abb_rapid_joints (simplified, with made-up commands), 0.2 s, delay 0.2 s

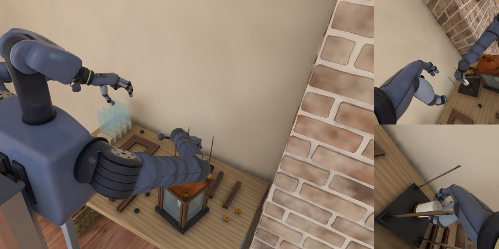R joints 58 19 -84 62 22 -52 52, 680 -133 970, 9 -25 -96, 98 17 5, 37, tips 15 20 124, 24 72 125, 6 72 125, -10 42 57, -21 40 53. L joints 73 68 -71 133 59 -37 31, 481 115 1304, 33 -33 -88, -62 63 -47, 66, tips 15 -6 124, 24 -87 125, 6 -87 125, -10 -41 66, -22 -39 60. Torso joints 926. Base. Camera -320 -606 1994, 71 36 -61, 50 -86 7
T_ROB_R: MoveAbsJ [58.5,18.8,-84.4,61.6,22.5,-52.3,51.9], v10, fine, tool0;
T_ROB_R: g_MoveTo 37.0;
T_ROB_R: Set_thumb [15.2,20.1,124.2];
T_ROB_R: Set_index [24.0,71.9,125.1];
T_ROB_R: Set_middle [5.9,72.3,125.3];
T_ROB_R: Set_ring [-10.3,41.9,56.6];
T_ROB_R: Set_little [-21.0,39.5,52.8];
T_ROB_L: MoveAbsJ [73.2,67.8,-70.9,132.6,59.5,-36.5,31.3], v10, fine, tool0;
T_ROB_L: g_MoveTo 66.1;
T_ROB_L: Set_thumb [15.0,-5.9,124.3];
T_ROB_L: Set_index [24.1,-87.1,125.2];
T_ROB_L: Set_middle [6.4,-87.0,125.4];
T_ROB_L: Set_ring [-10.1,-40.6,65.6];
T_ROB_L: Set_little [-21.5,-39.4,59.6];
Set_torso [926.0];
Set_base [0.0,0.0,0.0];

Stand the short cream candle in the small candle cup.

T_ROB_R: MoveAbsJ [67.6,18.4,-102.4,61.9,30.7,-48.3,62.4], v400, fine, tool0;
T_ROB_R: g_MoveTo 22.1;
T_ROB_R: Set_thumb [16.1,37.2,120.6];
T_ROB_R: Set_index [22.8,62.7,123.2];
T_ROB_R: Set_middle [5.9,64.0,123.0];
T_ROB_R: Set_ring [-10.6,42.2,56.0];
T_ROB_R: Set_little [-20.2,39.4,53.2];
T_ROB_L: MoveAbsJ [73.3,67.9,-70.8,132.7,59.7,-36.6,31.2], v10, fine, tool0;
T_ROB_L: g_MoveTo 65.7;
T_ROB_L: Set_thumb [15.1,-6.4,124.3];
T_ROB_L: Set_index [24.1,-87.3,125.2];
T_ROB_L: Set_middle [6.3,-87.2,125.4];
T_ROB_L: Set_ring [-10.2,-40.6,65.7];
T_ROB_L: Set_little [-21.2,-39.0,59.2];
Set_base [0.1,0.0,0.0];
